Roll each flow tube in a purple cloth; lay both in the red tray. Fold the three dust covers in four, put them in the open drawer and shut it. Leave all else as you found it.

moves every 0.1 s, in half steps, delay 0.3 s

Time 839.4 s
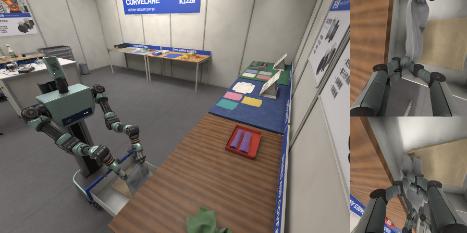C533 R411716408544590494431538562000t500492644i512503647m488506646e317683448 L430716438519589458417537542000t500507645i512494646m488497646e363684515

L498498501
R498498501
R500498500 L500498500
hold
hold
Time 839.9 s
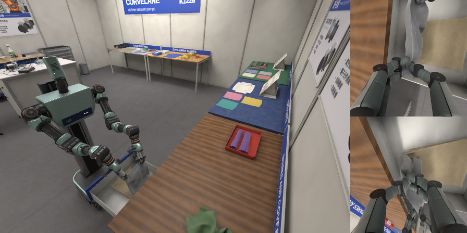C533 R411716408544590494431538562000t500492644i512503647m488506646e317682448 L430716438518589458417537542000t500507645i512494646m488497646e363684515

R498498501
hold
R493498505501500504500 L493498505503500501500
R485496510503498507500 L485496510505502507500
R480494514505498509500 L480494514506502510500
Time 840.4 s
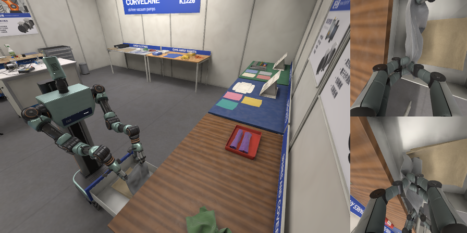C533 R412716408544590494431538562000t500492644i512503647m488506646e317682448 L430716438518589458417537542000t500507645i512494646m488497646e363684515

R478494515506498510500 L480494514508502510500
R478496515506498510500 L478496515507504508500
R480496514506498510500 L478496515508504510500
R478496515507498512500 L478496515508504510500
